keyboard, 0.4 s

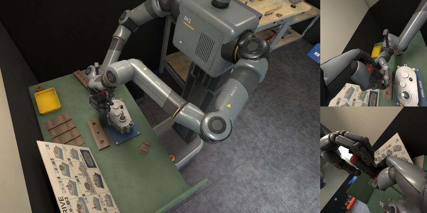R -156 722 496, 84 1 -55, -55 0 -84, 4, tips 17 37 124, 24 57 125, 6 57 125, -14 57 121. L -175 666 510, 1 100 0, 91 0 -41, 46, tips 17 -15 123, 26 -78 125, 6 -78 125, -13 -40 67. Base. Camera 1807, 8 82 57, 99 -10 0

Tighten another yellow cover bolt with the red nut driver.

R> x1 L> q5 x22 thumb 0 -8 0 index -1 8 0 middle 0 7 0
